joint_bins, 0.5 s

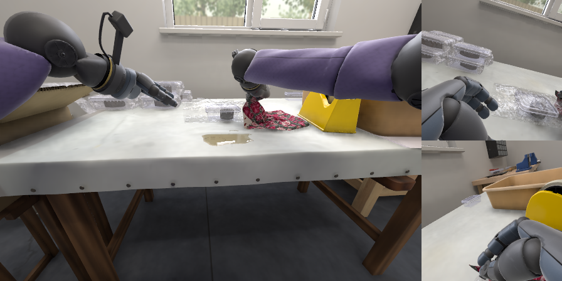R joints 85 6 -60 46 -1 -73 141, 843 -198 831, 78 13 -61, 15 -99 -2, 0, tips 17 34 107, 26 43 108, 7 43 108. L joints 57 22 -37 105 27 -62 85, 664 63 853, 25 -78 -57, -95 -31 0, 45, tips 17 -10 105, 26 -71 107, 7 -71 107. Torso joints 168. Head -5 23. Camera 280 -7 910, 92 -7 -40, -8 -100 0

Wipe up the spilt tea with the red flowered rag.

128 128 128 127 128 128 128 0 131 142 119 128 119 121 128 123 124 128 128 128 128 128 128 128 136 128 128 128 128 128 128 128 128 128 128 128 128
